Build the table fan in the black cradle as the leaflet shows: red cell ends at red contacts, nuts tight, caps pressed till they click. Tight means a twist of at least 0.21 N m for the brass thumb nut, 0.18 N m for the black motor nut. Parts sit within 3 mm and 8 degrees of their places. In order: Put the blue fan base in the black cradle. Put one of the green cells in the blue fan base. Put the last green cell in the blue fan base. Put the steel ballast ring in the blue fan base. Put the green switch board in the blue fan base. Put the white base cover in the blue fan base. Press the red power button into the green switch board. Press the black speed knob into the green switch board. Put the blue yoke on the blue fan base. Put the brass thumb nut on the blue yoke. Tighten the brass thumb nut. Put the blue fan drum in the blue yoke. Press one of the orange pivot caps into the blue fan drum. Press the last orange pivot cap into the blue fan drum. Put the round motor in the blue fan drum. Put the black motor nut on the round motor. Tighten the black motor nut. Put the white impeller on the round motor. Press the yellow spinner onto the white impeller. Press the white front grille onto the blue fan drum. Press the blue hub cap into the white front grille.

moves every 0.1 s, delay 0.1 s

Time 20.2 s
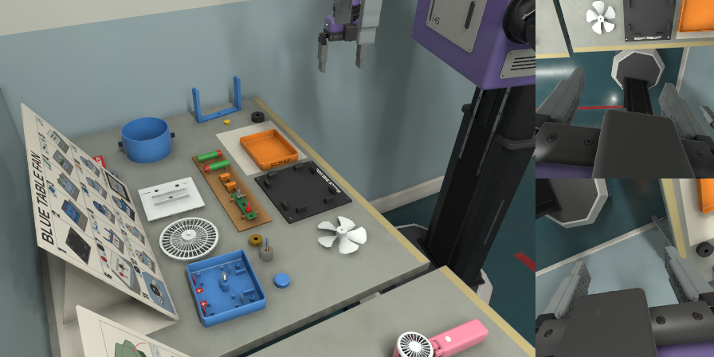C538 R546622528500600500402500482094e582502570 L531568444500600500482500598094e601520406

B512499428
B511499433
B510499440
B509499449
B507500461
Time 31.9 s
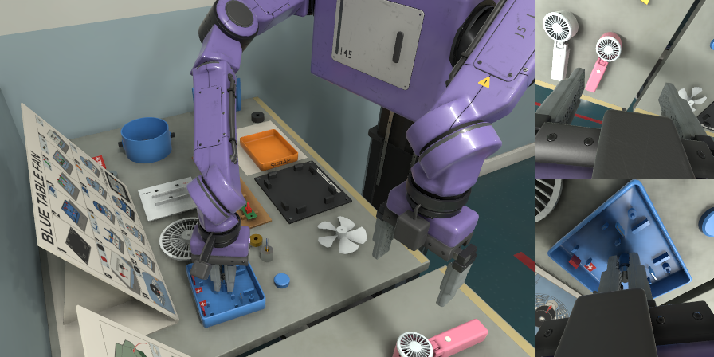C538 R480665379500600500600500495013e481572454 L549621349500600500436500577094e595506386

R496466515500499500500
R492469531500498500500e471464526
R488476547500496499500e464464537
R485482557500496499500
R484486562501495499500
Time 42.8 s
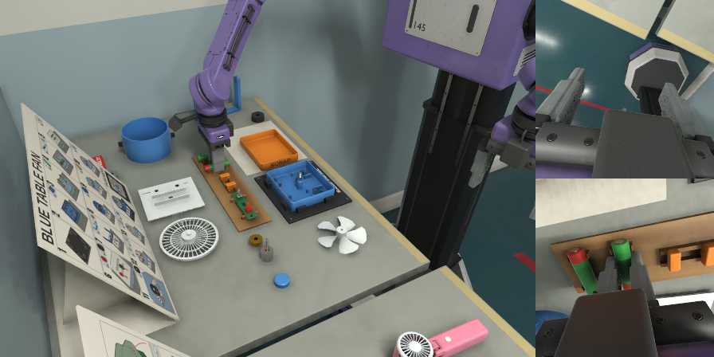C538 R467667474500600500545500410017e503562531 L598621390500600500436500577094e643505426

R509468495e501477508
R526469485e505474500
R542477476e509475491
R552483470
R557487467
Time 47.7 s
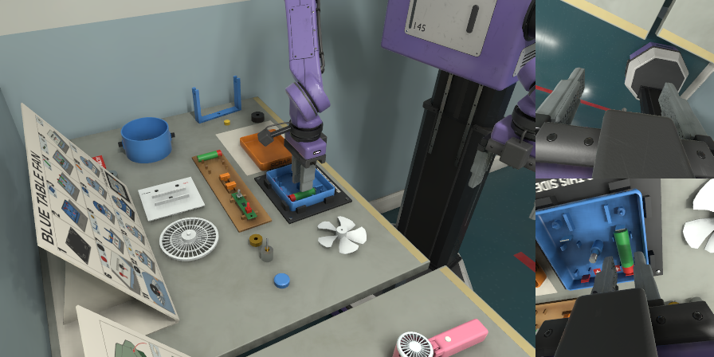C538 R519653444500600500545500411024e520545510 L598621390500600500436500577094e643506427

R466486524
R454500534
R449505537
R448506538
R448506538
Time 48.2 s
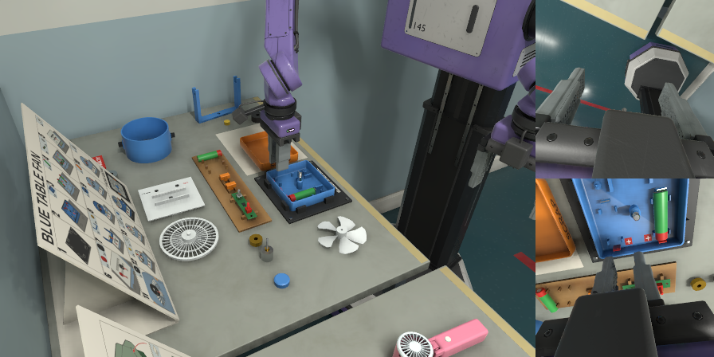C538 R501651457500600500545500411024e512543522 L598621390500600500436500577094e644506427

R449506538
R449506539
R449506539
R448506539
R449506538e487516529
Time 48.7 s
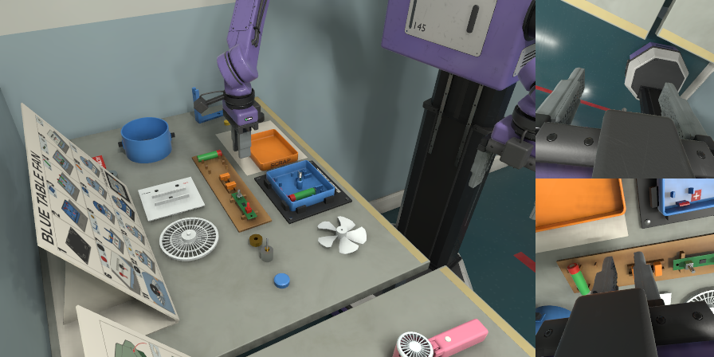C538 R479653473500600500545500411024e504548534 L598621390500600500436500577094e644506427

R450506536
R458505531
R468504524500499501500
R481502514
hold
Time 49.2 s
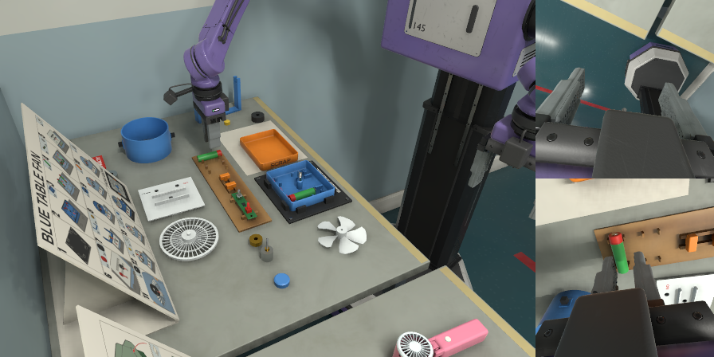C538 R463655484500600500546500411024e501553543 L598621390500600500436500577094e644506427

hold
hold
hold
hold
R499508500500502500506
R499516500500503500500
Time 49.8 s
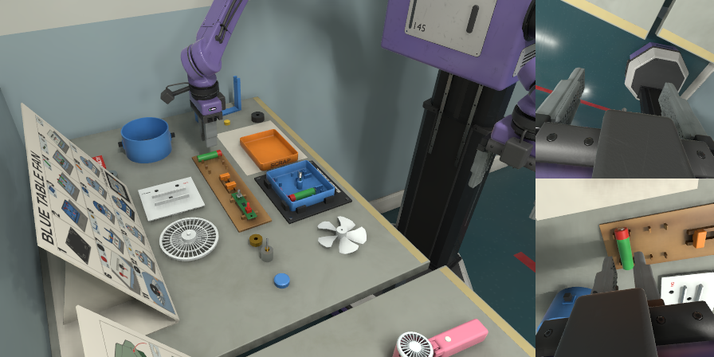C538 R462656485500600500546500411026e501554543 L598621390500600500436500577094e644506427

R499523500500503499500
R499525500500502500500
R500524500
R500520500
R500513500
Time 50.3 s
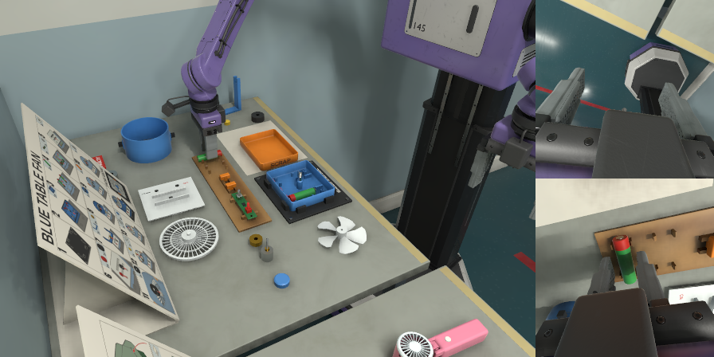C538 R461666485500600500543500410030e500560539 L598621390500600500436500577094e644506427

hold
hold
hold
hold
R500500500500500500470
hold
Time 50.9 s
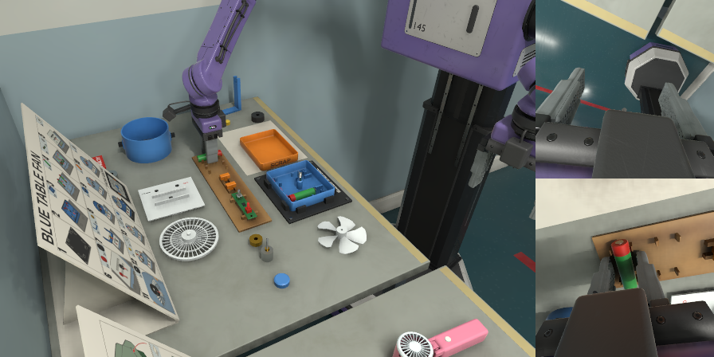C538 R461667485500600500543500410028e500561539 L598621390500600500436500577094e644506427

hold
hold
R500491500
R500477500
R505469498500509499500
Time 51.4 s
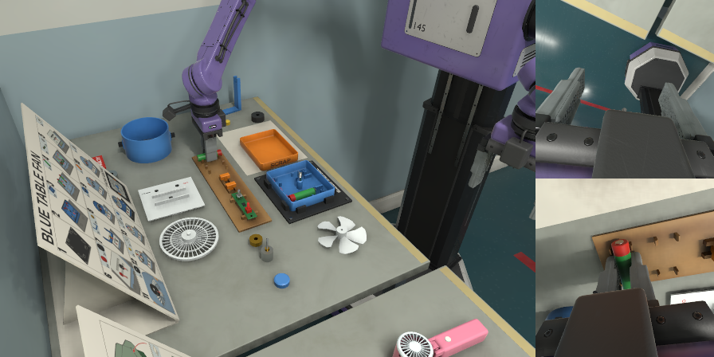C538 R461665485500600500543500410017e500559540 L598621389500600500436500577094e644506427

R514472493500525499500
R523481489500540499500
R528488485500550500500
R530492484501555500500e513476479
R531493484501557500500
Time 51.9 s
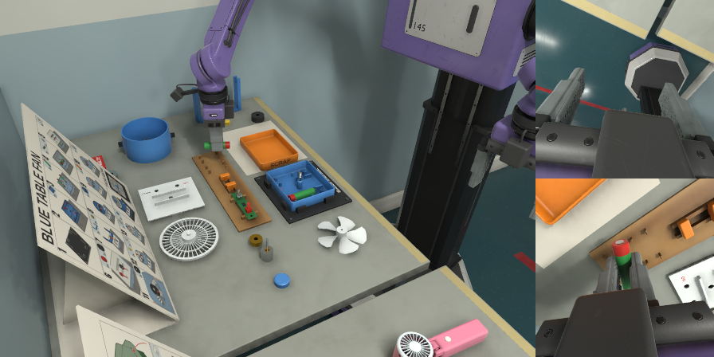C538 R470656480500600500490500401017e504548536 L598621390500600500436500577094e644506427

R531494484501557499500
R532494485500557499500
R531494485500557500500
R531494484500557500500
R531494484501557500500
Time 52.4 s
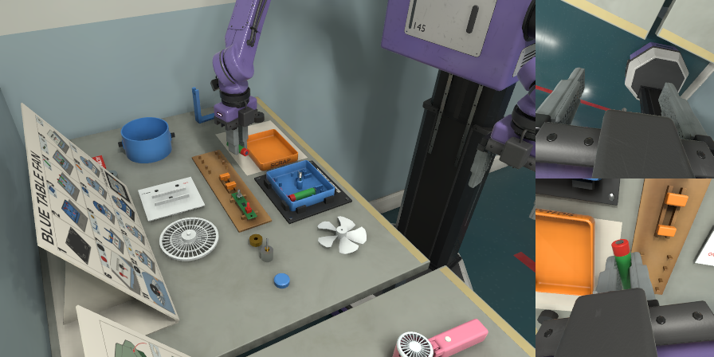C538 R483654473500600500419500441017e513538524 L598621390500600500436500577094e644506427

R531494484501557499500
R531494484500557499500
R531494484500557500500
R531494485500557500500
R531494484500557500500
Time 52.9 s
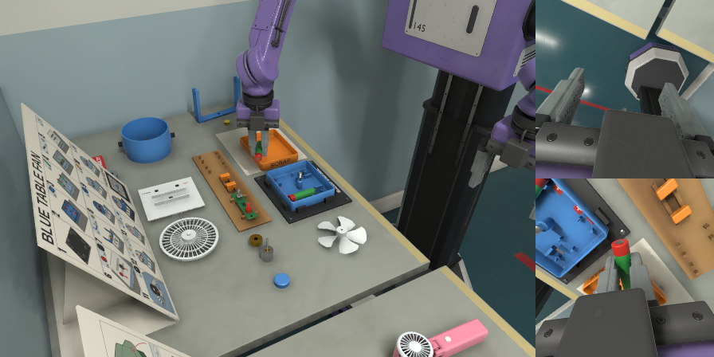C538 R497652467500600500402500522017e527532511 L598621390500600500436500577094e644506427

R531494484500556500500
R531496484500555499500e531494480
R527503486500549499500e520500485
R521516489500539499500e505510489
R514526493500526500500e495517491
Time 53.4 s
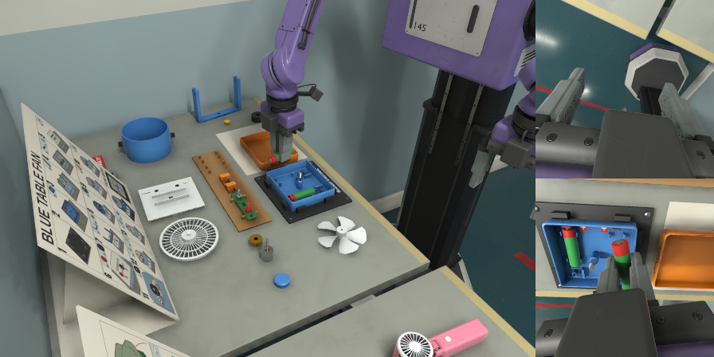C538 R509652461500600500444500583017e538531503 L598621389500600500436500577094e643506427

R507530496500514500500e490521492
R503524499
R501515500
hold
hold
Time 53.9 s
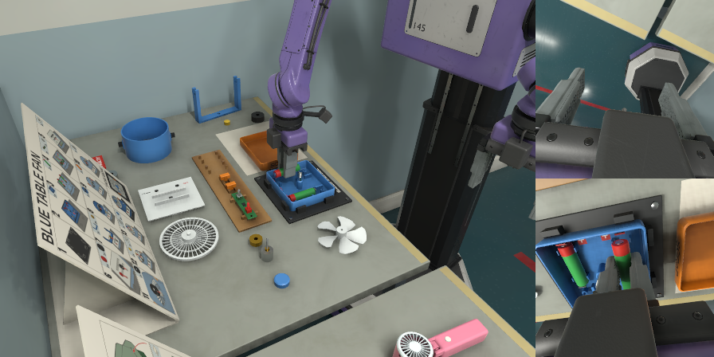C538 R511661460500600500455500589017e535537501 L598621389500600500436500577094e643506427

hold
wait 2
R500501500500501500500
R500503500
R500504500
R500505500
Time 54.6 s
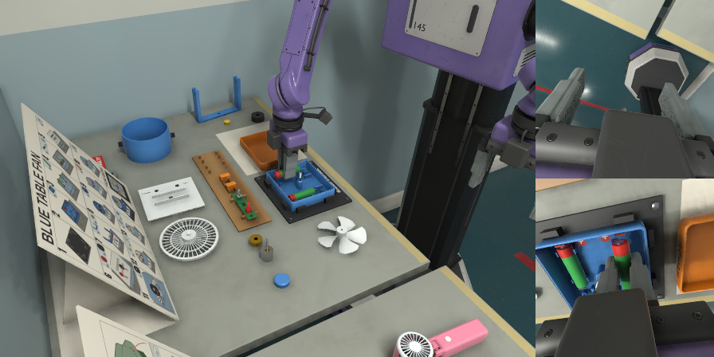C538 R511662460500600500455500589017e535537500 L598621390500600500436500577094e643506427

R500506500
R501506500
R501506500
R500505500
R500506500
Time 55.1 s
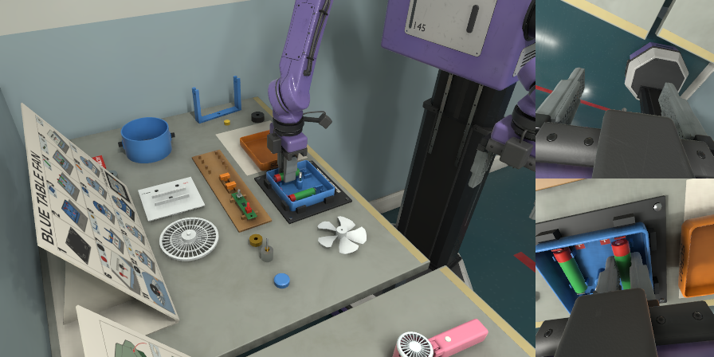C538 R511664460500600500455500589017e535539500 L598621390500600500436500577094e643506427

R500506500
R500506500
R500505500
hold
R500502500
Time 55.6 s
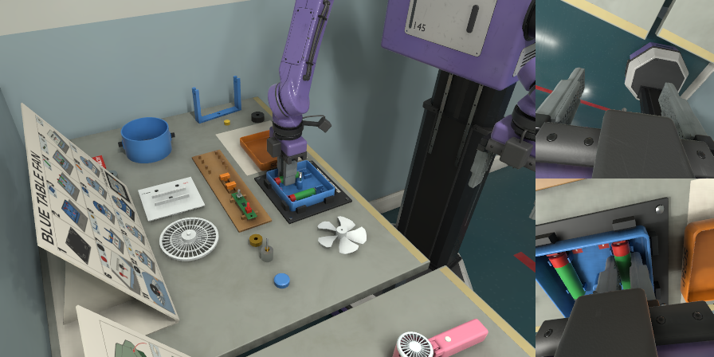C538 R511666460500600500455500589017e535541499 L598621390500600500436500577094e643506427

hold
hold
R500500501500500500510
R500499501500500500507
hold
hold
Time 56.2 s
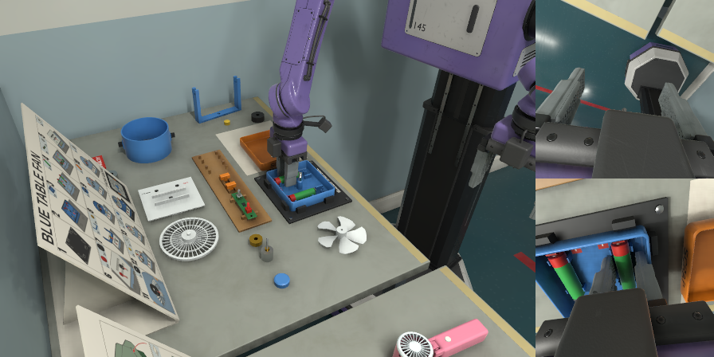C538 R511666460500600500455500589024e535541499 L598621389500600500436500577094e643506427

hold
hold
hold
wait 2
R500483500
R500466500500500499500
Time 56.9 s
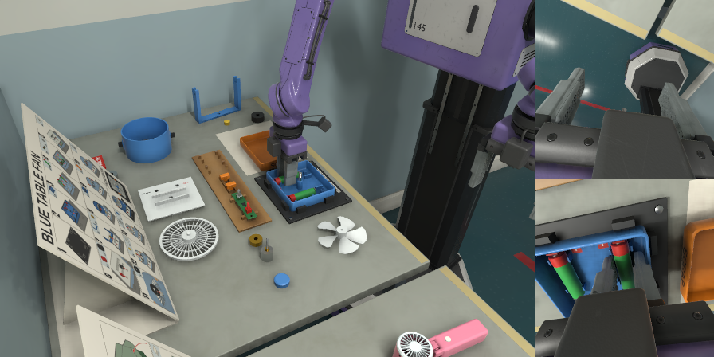C538 R511666460500600500455500589024e535540499 L598621390500600500436500577094e643506427

R500453499
R498454503
R486472512
R472495523
R463512531
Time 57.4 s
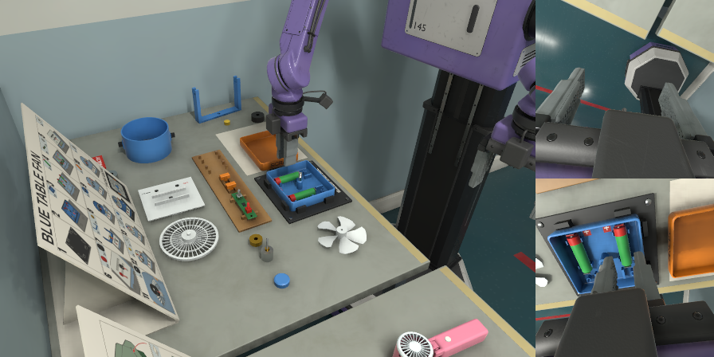C538 R508650462500600500455500589024e535530506 L599621390500600500436500577094e643506427

R461519533
R467517528
R476514521
R486508512
hold
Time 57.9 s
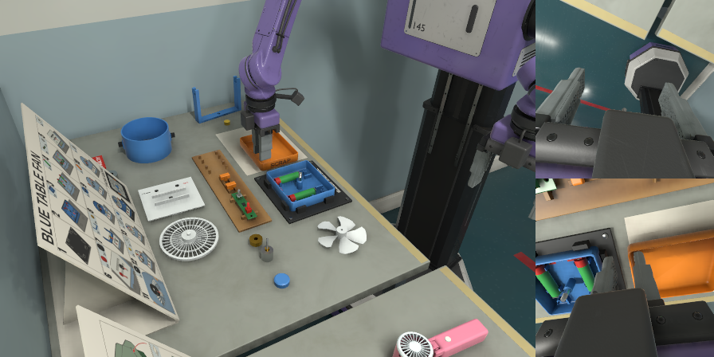C538 R494657473501600500455501589024e525534511 L598621390500600500436500577094e644506427

hold
hold
hold
hold
B507500500
B518500500
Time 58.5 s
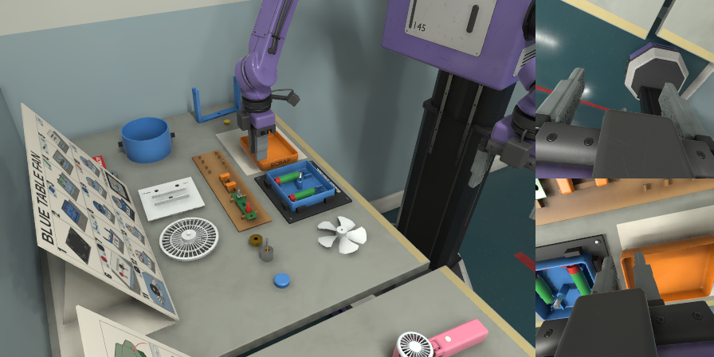C538 R493657473501600500455500589024e524534510 L598620389500600500436500577094e643506426

B531500500
B542500500
B552500499
B559500499
B563500500
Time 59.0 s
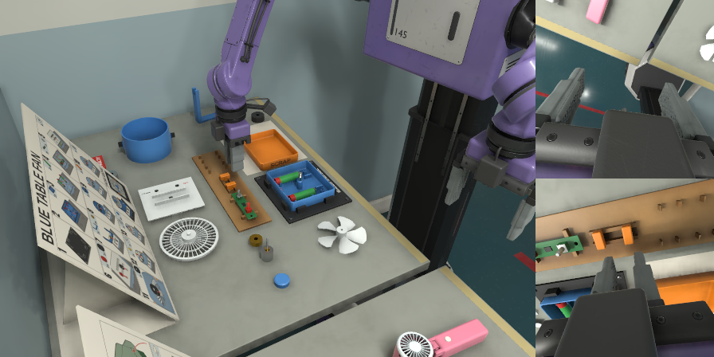C538 R474657458501600500455500589024e506534495 L579621374500600500436500577094e624506411

B563500500
B561500500
B557500500
B551500500
B541500499
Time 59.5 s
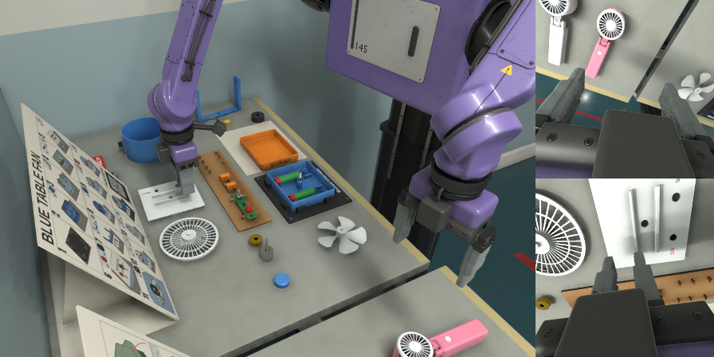C538 R450658437501600500455500589024e481534475 L554621353501600500436500577094e600506390

B529500499
B516500500
hold
hold
R502498501
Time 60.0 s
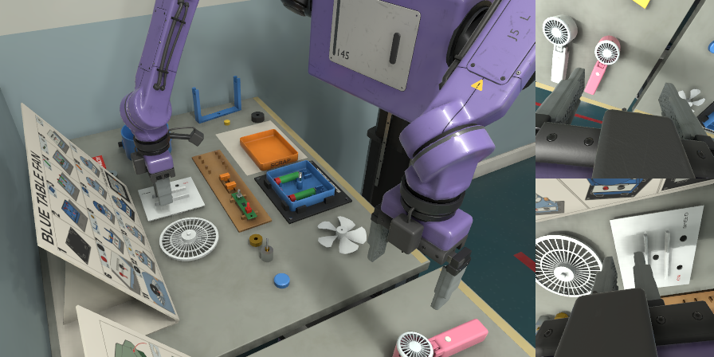C538 R444657432501600500455500589024e475534470 L548621348500600500436500577094e593506385

hold
hold
hold
hold
hold
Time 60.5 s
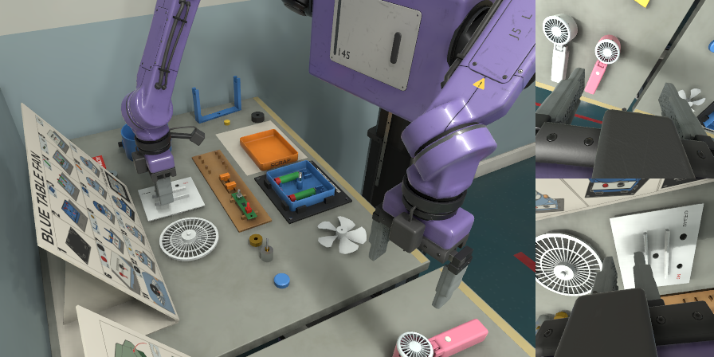C538 R444657432501600500455500589024e475534470 L548621348500600500436500577094e594506385

R492494507500508501524
R482488514500517501500
R470481524500527501500
R463475531500534500500
R458472535500539500500
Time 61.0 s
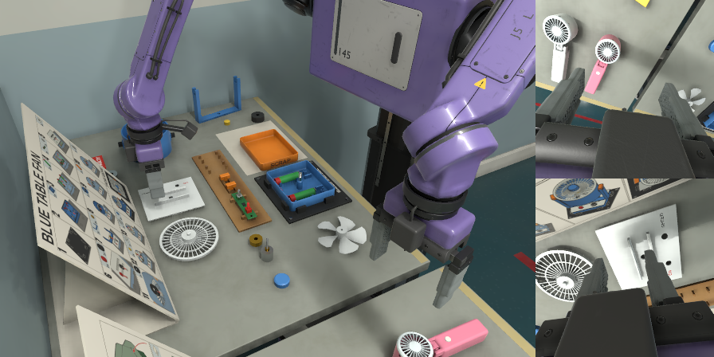C538 R436652439500600500480500598048e475531473 L548621348500600500436500577094e594506385

R456470536500541500500
R456470536500542500500
R456471536500541500500
R457476535500541500500
R458484535500540500500
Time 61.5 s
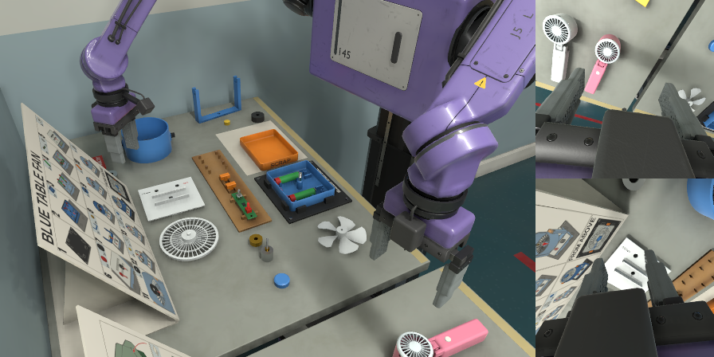C538 R417640454500600500540500592048e472527480 L548621348500600500436500577094e594506385

R463503532500535500500
R469520526500529500500
R478530518501520500500
R486529511501513500500
R493520505
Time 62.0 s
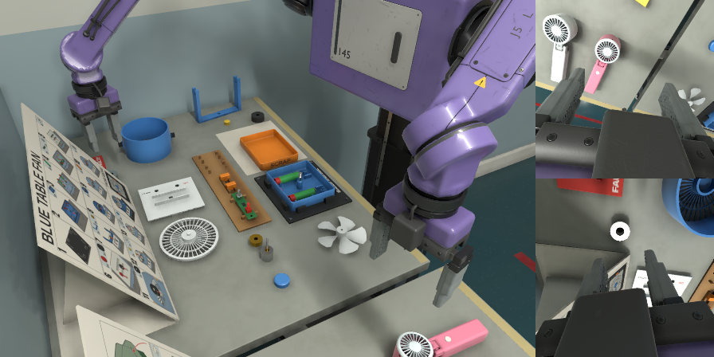C538 R404646464501600500573499569048e465536482 L548621348500600500436500577094e594506385

hold
hold
R501500500500500501500
hold
R500500500
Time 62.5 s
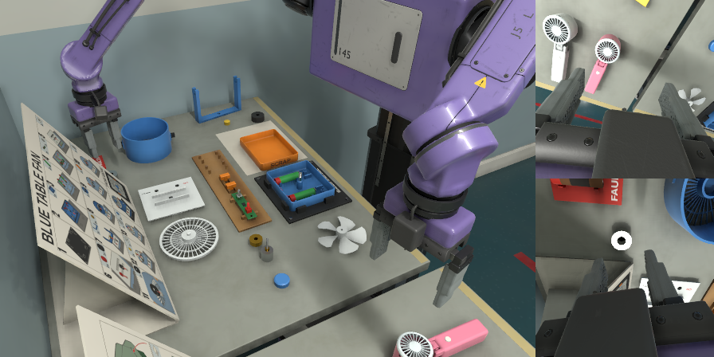C538 R404648464500600500574500567048e464538481 L548621348500600500436500577094e594506385

hold
R499507500
R497519499
R496533498
R497543499
R499544499499500500500
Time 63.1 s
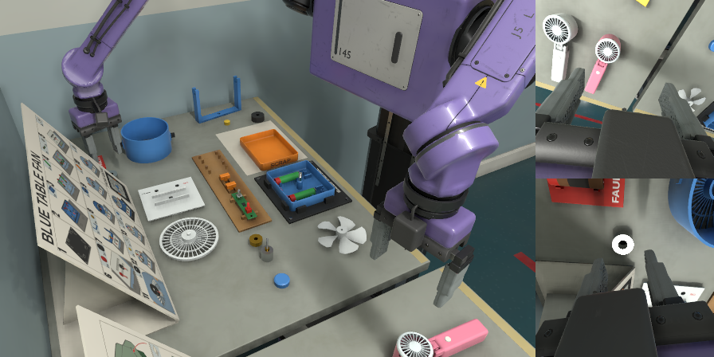C538 R403655464500600500574500567048e461545480 L548621348500600500436500577094e594506385

R500538500
R500526500
R500514500
hold
hold
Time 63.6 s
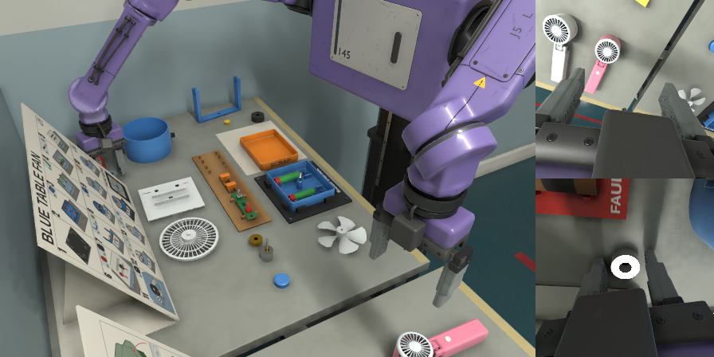C538 R402668464500600500574500567048e459553480 L548621348500600500436500577094e594506385

hold
R500500500500500500460
R500499500500500500460
R500499500500500500464
hold
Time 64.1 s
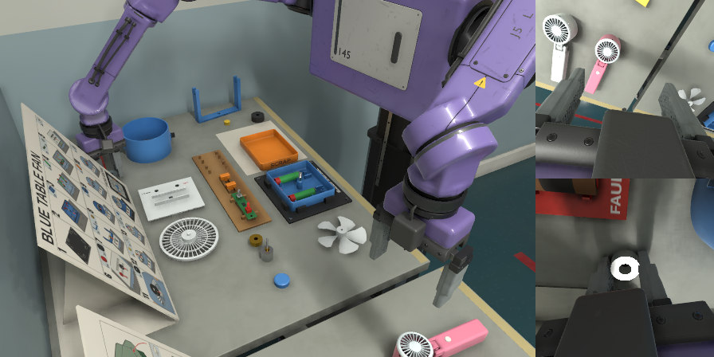C538 R402668464500600500574500567033e459553480 L548621348500600500436500577094e594506385

R501496500
R501478500
R500456500
R500440500501500500500
R501436501
R501451501
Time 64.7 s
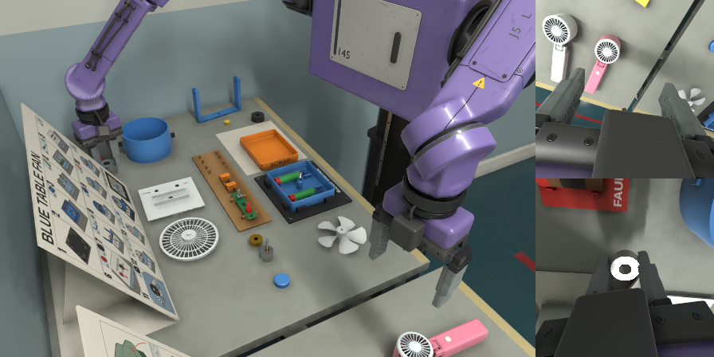C538 R402654464499600500574501567033e463540481 L548621348500600500436500577094e593506385

R500471501
R500488501
hold
hold
hold
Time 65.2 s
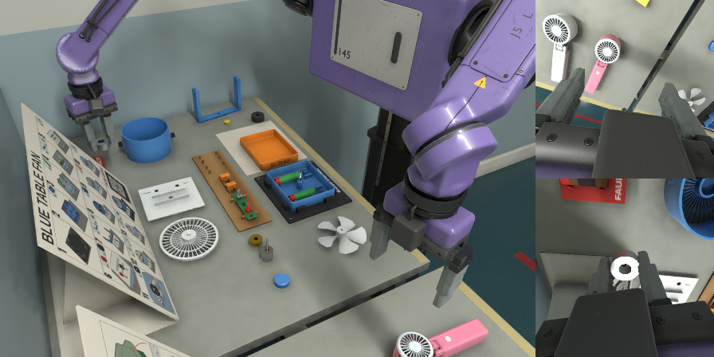C538 R402644464500600500574500567033e465536482 L548621348500600500436500577094e594506385

hold
hold
B499500500
B491500500
B477500500
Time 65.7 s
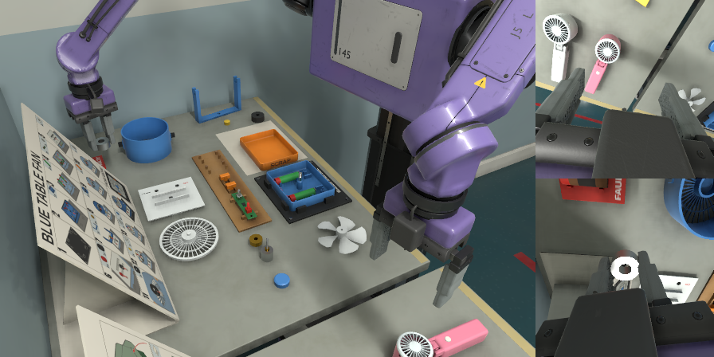C538 R403644464500600500574500567033e466536483 L548621348500600500436500577094e595506386

B462500500
B452500500
B447500500
B447500500
B454500500
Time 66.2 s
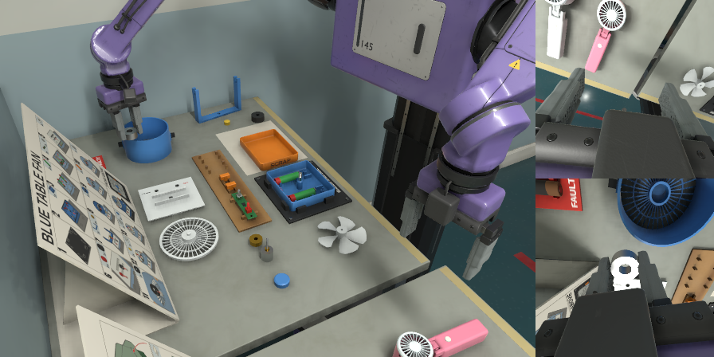C538 R421643479500600500574500567033e485536499 L567620364500600500436500577094e614506402

B467500500
B482500500
hold
hold
hold
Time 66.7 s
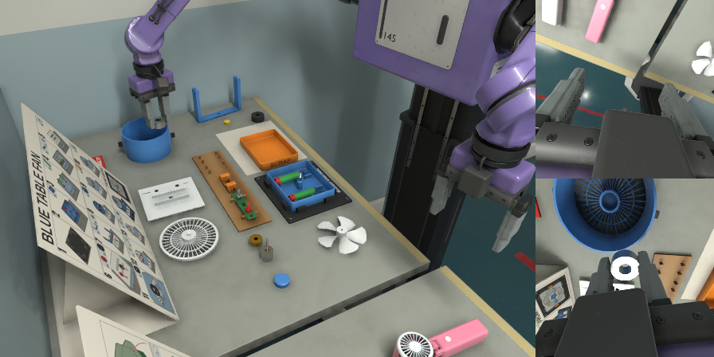C538 R430644487500600500574500567033e493536505 L576621371500600500436500577094e621505408

hold
hold
hold
hold
hold
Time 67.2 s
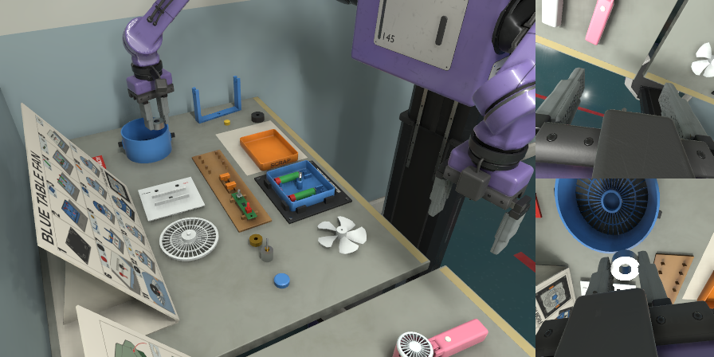C538 R430644487500600500574500567033e492536505 L576621371500600500436500577094e621506408

R512501495500489500500
R526500490500476500500
R542500484500461500500
R553501480500451499500
R559502477500446499500
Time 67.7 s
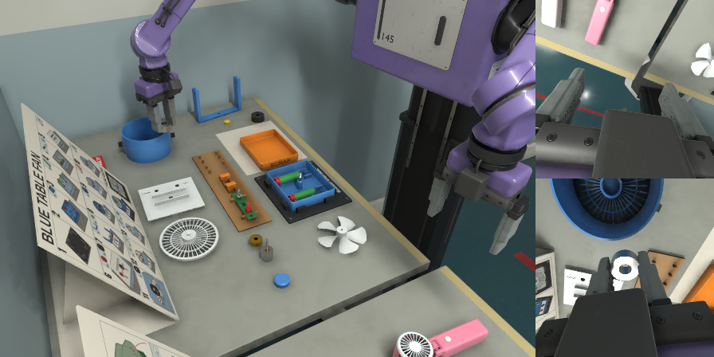C538 R439644483499600500551500586033e497530505 L575621371500600500436500577094e621506408

R560503476500444499500
R560503476500443499500
R561502477500443499500
R561502477500443499500
R561502476500443500500
